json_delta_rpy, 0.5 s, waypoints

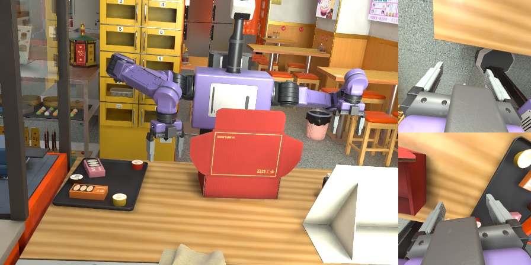R 519 -268 122, 0 0 -100, 48 -88 0, 94. L 246 460 164, 0 0 -100, 0 -100 0, 94. Base. Camera 1809 -247 650, -94 7 -32, 4 100 8

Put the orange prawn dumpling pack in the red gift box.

{"right": {"position": {"x": 53.2, "y": -148.8, "z": -16.2}, "rotation": {"roll": 0.0, "pitch": 0.3, "yaw": 35.7}}, "left": {"position": {"x": 0.2, "y": 0.1, "z": -0.1}}}
